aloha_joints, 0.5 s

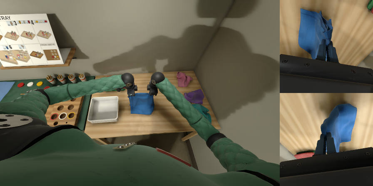R joints 26 18 -51 109 35 -100 -47, 612 44 946, 6 16 -99, -96 -24 -9, 5. L joints 32 49 -62 121 46 -82 -12, 576 175 944, 13 -12 -99, 96 27 9, 5. Torso joints 932. Base. Camera 131 19 1678, 53 12 -84, 23 -97 0
[0.553, 0.850, -1.078, 2.116, 0.804, -1.430, -0.207, 0.05, 0.447, 0.322, -0.886, 1.903, 0.607, -1.738, -0.813, 0.04, 0.932, 0.000, 0.000, 0.000]

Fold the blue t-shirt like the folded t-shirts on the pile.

[0.573, 0.802, -1.075, 1.931, 0.924, -1.388, -0.338, 0.00, 0.496, 0.265, -0.893, 1.697, 0.670, -1.716, -0.892, 0.00, 0.932, 0.000, 0.000, 0.000]
